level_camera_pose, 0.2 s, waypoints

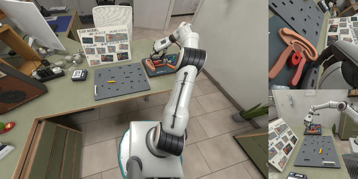R 213 547 741, -5 97 26, -99 -2 -13, 55, tips 21 14 177, 21 119 178, 9 61 97, -14 57 85, -31 57 76. Camera 602, 0 83 56, 100 0 0
R553637435495597526401498487055t500500500i500500500m500500500r500500500l500500500

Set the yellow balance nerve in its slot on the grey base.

R553633435495597526401498487046t500509500i500492500m500500509r500500509l501498508
